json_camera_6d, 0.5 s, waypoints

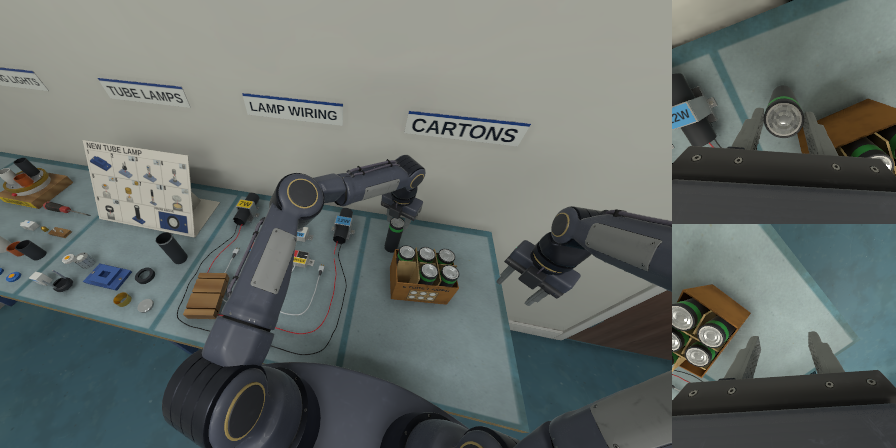R 419 152 619, 0 64 77, 63 59 -50, 58. L 200 -8 862, 9 55 83, 80 45 -39, 48. Base. Camera 799, 0 -64 -77
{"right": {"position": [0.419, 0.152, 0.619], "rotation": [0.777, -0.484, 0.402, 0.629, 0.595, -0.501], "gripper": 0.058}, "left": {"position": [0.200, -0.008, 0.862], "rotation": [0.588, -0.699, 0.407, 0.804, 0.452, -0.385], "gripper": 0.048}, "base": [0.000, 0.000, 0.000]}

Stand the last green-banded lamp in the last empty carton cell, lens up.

{"right": {"position": [0.419, 0.152, 0.619], "rotation": [0.777, -0.484, 0.402, 0.629, 0.594, -0.501], "gripper": 0.058}, "left": {"position": [0.200, -0.063, 0.796], "rotation": [0.588, -0.699, 0.407, 0.804, 0.452, -0.386], "gripper": 0.042}, "base": [0.000, 0.000, 0.000]}
